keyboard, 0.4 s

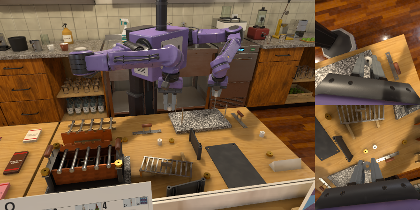R 50 425 737, 0 100 -1, -100 0 8, 21. L 326 500 1014, 15 90 41, 94 0 -34, 20. Base. Camera 636, 0 49 87, 100 0 0

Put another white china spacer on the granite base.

R> x21 L> a1 f33 w1 x20
